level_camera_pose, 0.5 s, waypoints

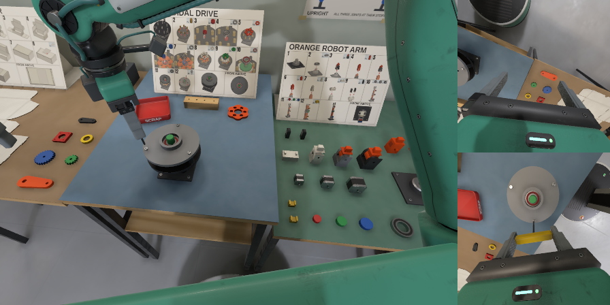R -204 291 328, 0 100 2, 52 2 -85, 71. L -443 255 232, 0 100 0, -99 0 -14, 110. Base. Camera 491, 0 77 64, 100 0 0
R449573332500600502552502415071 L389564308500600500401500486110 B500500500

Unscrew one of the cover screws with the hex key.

R449575332500600502551502414061
